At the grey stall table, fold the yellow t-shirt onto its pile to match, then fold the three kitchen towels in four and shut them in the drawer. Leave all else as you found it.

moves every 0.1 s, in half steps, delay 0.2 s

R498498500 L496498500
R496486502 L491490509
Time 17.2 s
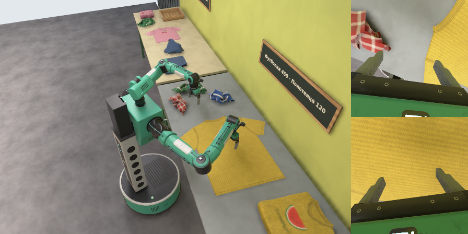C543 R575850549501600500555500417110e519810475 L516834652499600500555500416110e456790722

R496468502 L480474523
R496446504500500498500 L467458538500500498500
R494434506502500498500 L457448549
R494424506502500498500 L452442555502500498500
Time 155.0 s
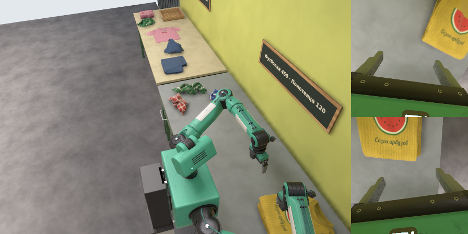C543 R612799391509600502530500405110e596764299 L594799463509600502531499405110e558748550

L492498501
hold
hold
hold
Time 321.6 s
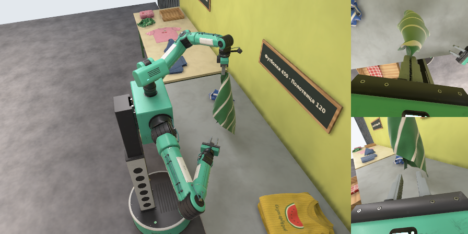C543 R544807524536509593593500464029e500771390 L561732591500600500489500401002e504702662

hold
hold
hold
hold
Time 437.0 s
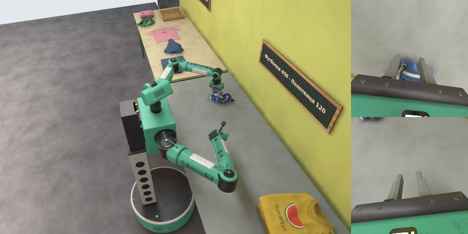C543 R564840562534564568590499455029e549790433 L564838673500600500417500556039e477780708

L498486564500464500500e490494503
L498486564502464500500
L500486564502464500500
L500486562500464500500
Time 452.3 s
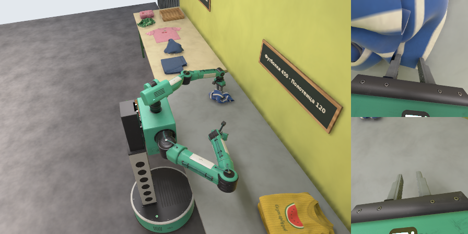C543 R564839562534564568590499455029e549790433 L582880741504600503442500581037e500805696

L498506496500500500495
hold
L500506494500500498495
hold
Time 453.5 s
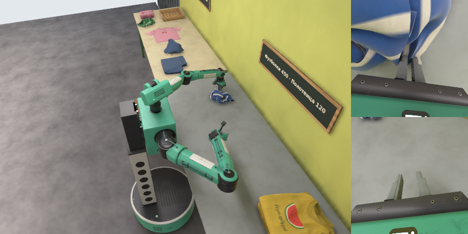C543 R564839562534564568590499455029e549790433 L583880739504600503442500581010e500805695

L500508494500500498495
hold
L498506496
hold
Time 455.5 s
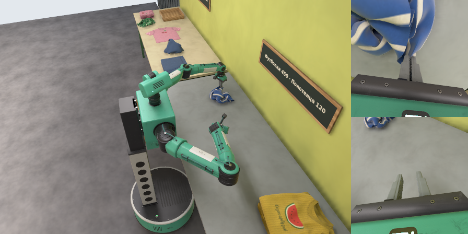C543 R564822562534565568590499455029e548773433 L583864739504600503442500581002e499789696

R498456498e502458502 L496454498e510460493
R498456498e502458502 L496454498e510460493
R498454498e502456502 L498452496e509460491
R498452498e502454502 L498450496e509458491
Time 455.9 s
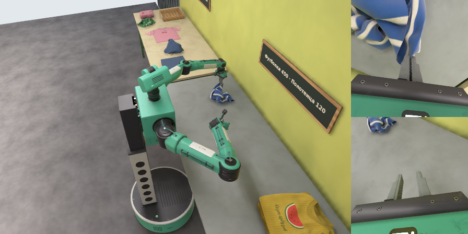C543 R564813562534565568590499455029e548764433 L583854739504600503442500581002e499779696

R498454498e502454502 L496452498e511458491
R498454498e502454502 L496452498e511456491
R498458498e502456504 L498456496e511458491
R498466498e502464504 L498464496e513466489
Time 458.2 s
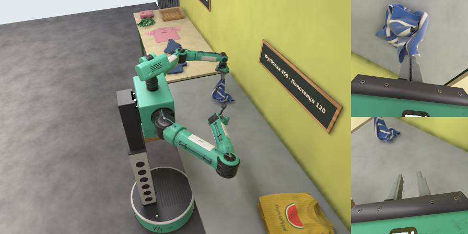C543 R562798559535559573590499457029e545751428 L584831719504600503436500577002e491757702

R487504483510498495500 L499454402498488500500e504478498
R487508483510498495500 L494452406498488502500e504482500
R487500485512498495500 L496436410498488500500e510470495
R487504483510498495500 L492434414498488502500e512470493
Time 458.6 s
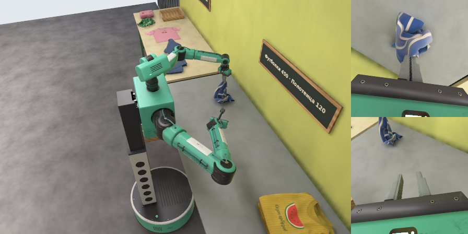C543 R560799556536553577590500457029e539755422 L584823699503600503430500571002e490752703

R487508483510500495500 L489430421498488502500
R489506483510500497500 L489424425498488502500
R487504483510498497500 L487422427498486500500
R487504483510498495500 L487422427498486500500
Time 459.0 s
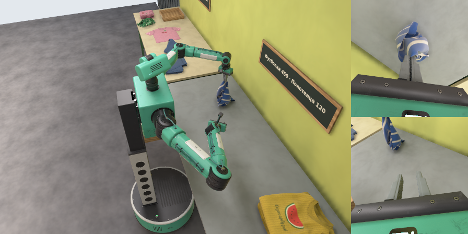C543 R557801553537546581591500458029e533759417 L582809682502600502424500565002e490745702

R487506485510498495500 L487422429498488502500
R487506485510500495500 L487420427498488502500e521460483
R487504485510500495500 L487422429498488502500
R487504483510498495500 L487422429498488500500
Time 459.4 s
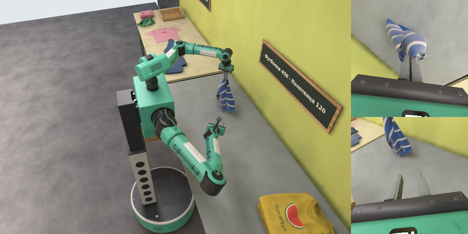C543 R555802549537539584591500459029e527762413 L580793667501600502418500558002e492740701

R487504483510498495500 L485422427498488500500
R487504483510498497500 L485422427498486502500
R487504485510498497500 L483424427498486502500e526460472
R489506485510498495500 L483426425498486500500e522458472
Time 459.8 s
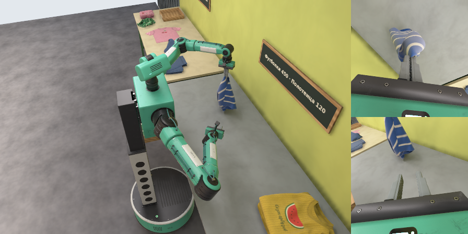C543 R553803546538532587592500460029e520765409 L577777652501600501413500550002e495732698

R487506485510500495500 L479430423498486500500e520460473
R485504483510500495500 L477430421498484500500e524460468
R487504483510498495500 L475432422500482500500
R487506483510498495500 L475434422500482500500
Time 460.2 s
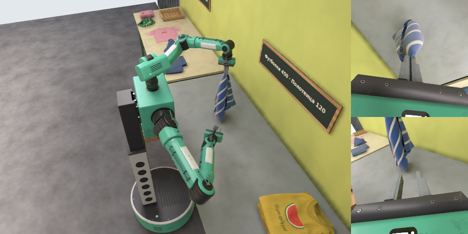C543 R551804543538525589592500461029e513768406 L574763636500600500409500541002e499723692

R487506485510498495500e463522490 L474436420498482500500
R487504485510498497500e463522492 L475436422498482500500
R487504487510498497500e459528493 L473436422498482500500
R487506485508500495503 L473440426500482502500
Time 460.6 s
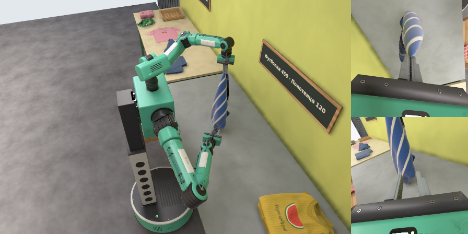C543 R549805539537518591593500462029e504772403 L569749620500600500404500528002e503715685

R489506483508502495500 L475444432500484500500e517456453
R489506487508500497500e474512496 L480450437500486500500e513460457
R491504491506498498500e492498497 L483458451498490500500e510470465
R494500494504498498500e504488498 L486468465498492500500
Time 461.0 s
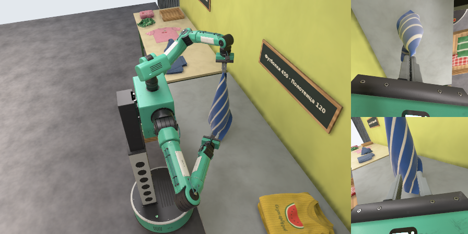C543 R547807536537511592593500462032e496776401 L564737604500600501401500517002e507706676

R494500498e506490500 L491484485
Re504498502 L494492496
L496498502
hold
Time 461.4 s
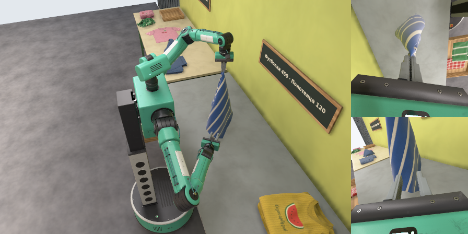C543 R546808534536509593593500464032e495774400 L562732598500600500401500512002e508700671

hold
hold
R496498502
R496496504 L494500504
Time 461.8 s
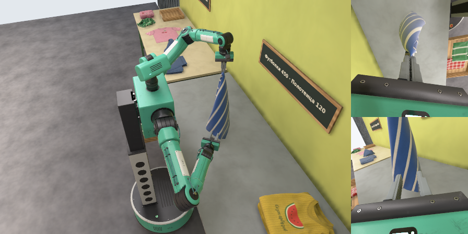C543 R546807534536509593593500464032e495774400 L562732598500600500401500512002e508700671

hold
R496498504 L496498504500498500500
hold
hold
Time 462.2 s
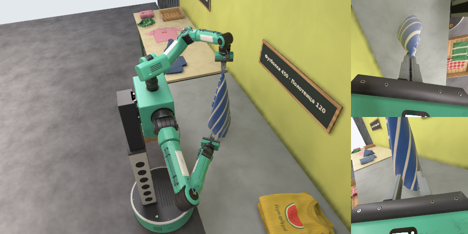C543 R546807535536509593593500464032e495775400 L562732598500600500401500512002e508701671

hold
hold
hold
hold
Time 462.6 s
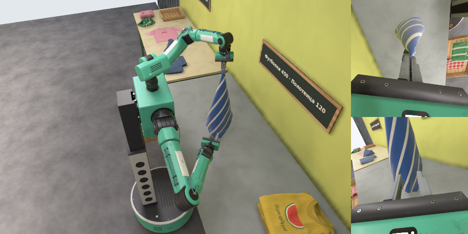C543 R546807535536509593593500464032e495775401 L562732598500600500401500511002e508700671

hold
hold
hold
hold
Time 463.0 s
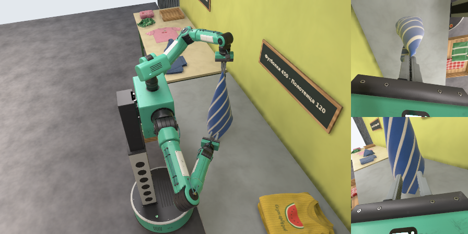C543 R546807535536509593593500464032e495775401 L562732598500600500401500511002e508700671

hold
hold
hold
hold
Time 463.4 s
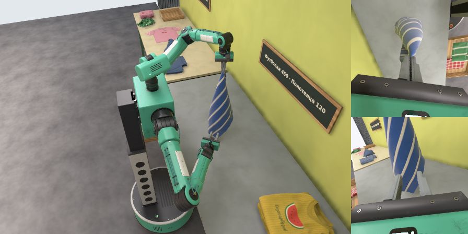C543 R546807535536509593593500464032e495775401 L562732598500600500401500511002e508700671

hold
hold
hold
hold
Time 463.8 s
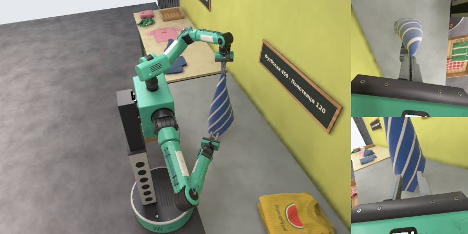C543 R546807535536509593593500464032e495775401 L562732598500600500401500511002e508700671

hold
hold
hold
hold
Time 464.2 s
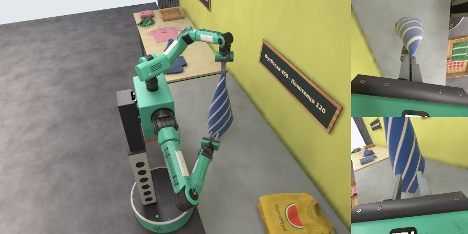C543 R546807535536509593593500464032e495775401 L562732598500600500401500511002e508700671

hold
hold
hold
hold
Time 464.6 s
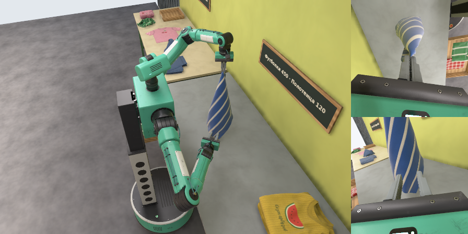C543 R546807535536509593593500464032e495775401 L562732598500600500401500511002e508700671

hold
hold
hold
hold
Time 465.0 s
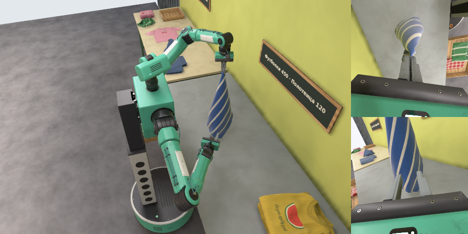C543 R546807535536509593593500464032e495775401 L562732598500600500401500511002e508700671

hold
hold
hold
hold
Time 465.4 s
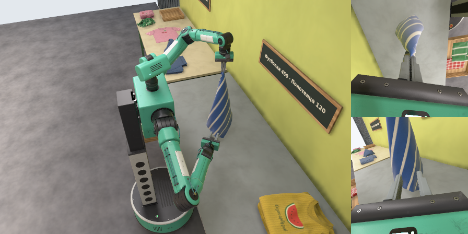C543 R546807535536509593593500464032e495775401 L562732598500600500401500511002e508700671

hold
hold
hold
hold
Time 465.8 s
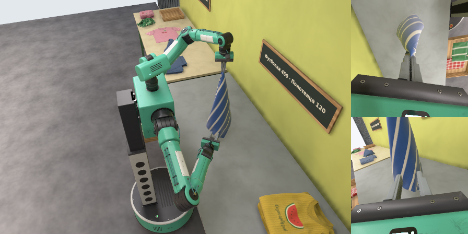C543 R546807535536509593593500464032e495775401 L562732598500600500401500511002e508700671

hold
hold
hold
hold
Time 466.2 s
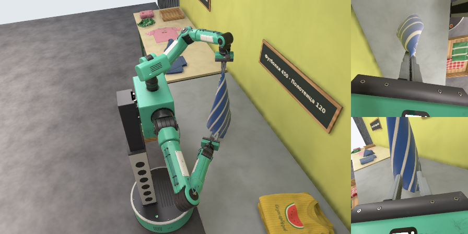C543 R546807535536509593593500464032e495775401 L562732598500600500401500511002e508700671

hold
hold
hold
hold
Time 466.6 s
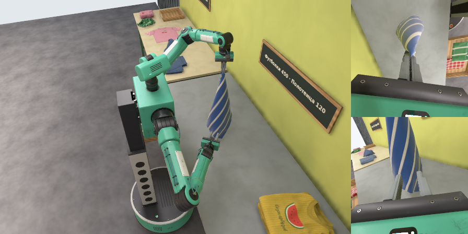C543 R546807535536509593593500464032e495775401 L562732598500600500401500511002e508700671

hold
hold
hold
hold
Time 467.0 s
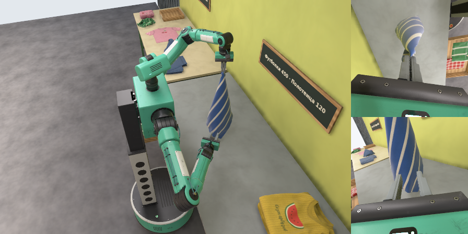C543 R546807535536509593593500464032e495775401 L562732598500600500401500511002e508700671

hold
hold
hold
hold
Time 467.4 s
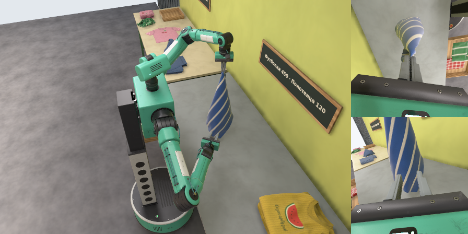C543 R546807535536509593593500464032e495775401 L562732598500600500401500511002e508700671

hold
hold
hold
hold
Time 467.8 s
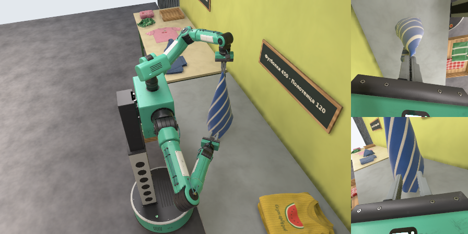C543 R546807535536509593593500464032e495775401 L562732598500600500401500511002e508700671

hold
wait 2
R500496506 L496498502500508500500
R503492514498500500500 L496498502500518500500
R506488524496500500500e471574516 L496500502500524500500
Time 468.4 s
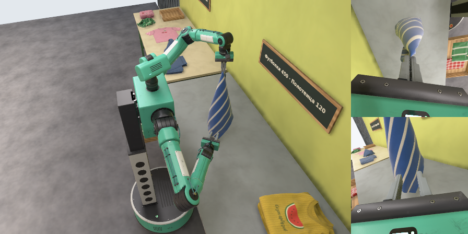C543 R546807535536509593593500464032e495775401 L562732598500600500401500512002e508700671

R504486524e438612526 L496500502500528500500
R501484522498498500500e428626539 L496498502500532500500
R509486517494500502500e443616550 L496496500500536498500e498496498
R511486519494500502500e471592550 L496498502500536498500e492486497
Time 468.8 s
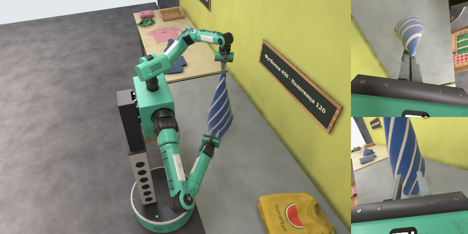C543 R547805539536510593593500464032e489788404 L562732598500600500404500530002e509702671

R513486521494500502500 L496498502500536500500
R512486523 L498498502500536500500
R512486525496500500500 L498500502500538500500e506508500
R510486523494500500500e515548543 L498500502500538500500
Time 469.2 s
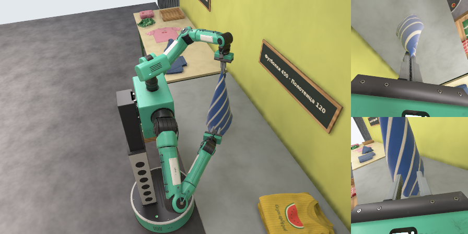C543 R550803543535515592593500464032e481807413 L562732598500600500415500553002e508701671

R508484524494500502500e515548547 L494498500500536500500e498496498
R508484524496500502500e517546549 L494496500500536500500e494488496
R510486523496500500500e521544549 L496498500500536500500
R512486523496500500500e525540548 L498498502500536500500
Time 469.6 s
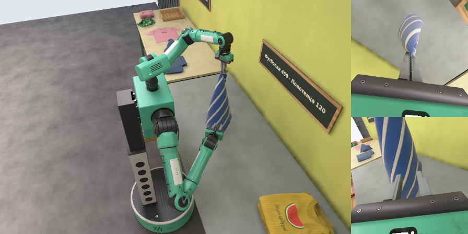C543 R553800547535518592593500464032e484817421 L562732598500600500432500574002e509702671

R512486523494500502500e527536550 L498500502500536500500
R512488525494500502500e527532550 L498498502500536500500
R510488525494498500500e527530550 L496498502500538500500
R510490523496498500500e527530550 L496498500500538498500e498496498
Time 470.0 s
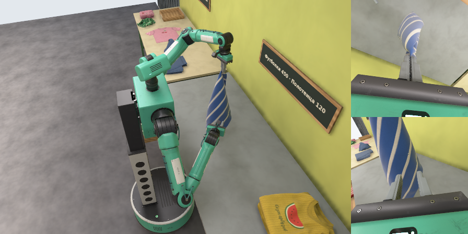C543 R556798552535522591593500464032e489826431 L562732598500600500454500589002e509702671

R510492523496500502500e527528550 L496498500500536498500e490484497
R510492525496498502500e527524550 L496496500500536500500
R510492527e525520548 L496496500500536500500
R512496527498496500500e523516545 L498500502500536500500
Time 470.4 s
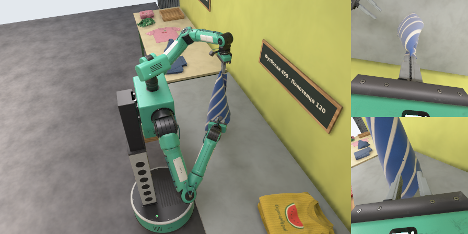C543 R558796557534525591594500465032e494832441 L562732598500600500479500598002e508701671

R512498527500494500500e521516543 L496500502500536500500
R510498525500492500500e517516543 L496498500500536500500
R510498525500494498500e515514543 L496498498500536500500e500496496
R510500525500494498500e515514541 L496498498502536500500e494486496
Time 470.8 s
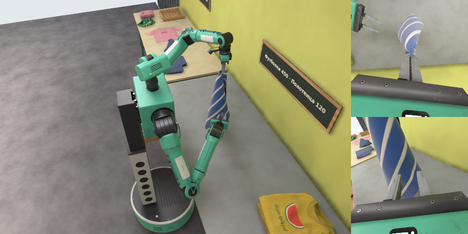C543 R561795563531526592595500468032e498835451 L562732599500600500505500600002e509702671

R510502525500494500500e515512539 L496498500500536500500
R507504522500494500500e514508531 L496498500500534500500
R507504520500496500500e515502521 L498498502500528500500
R505502516 L498498500500522500500
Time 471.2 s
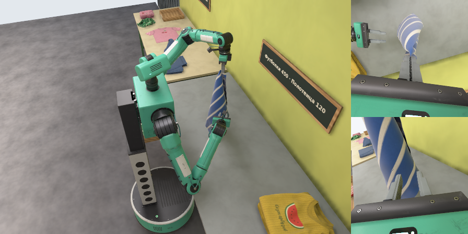C543 R564796568526526593596500473032e501838459 L562732598500600500531500595002e508701671

R503500512500498500500 L498498498500516500500
L496498498500510500500
hold
hold
